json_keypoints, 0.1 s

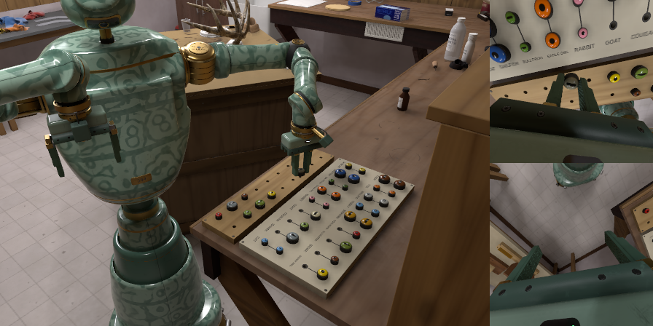R 324 -126 236, 0 0 -100, 0 100 0, 110. L 357 415 62, -1 0 -100, -4 -100 0, 25. Base. Camera 1139 -138 699, -76 36 -54, 45 89 -3
{"right": {"points": [324.5, -126.3, 356.2, 324.4, -191.4, 236.2, 324.4, -61.4, 236.2]}, "left": {"points": [358.1, 415.5, 182.3, 356.3, 392.4, 62.4, 358.3, 437.4, 62.2]}, "base": [0.0, 0.0, 0.000]}

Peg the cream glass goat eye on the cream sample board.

{"right": {"points": [324.3, -126.4, 356.2, 324.2, -191.3, 236.2, 324.1, -61.3, 236.3]}, "left": {"points": [394.1, 392.7, 182.8, 394.5, 381.9, 62.9, 392.2, 402.1, 62.8]}, "base": [0.1, -0.1, 0.000]}
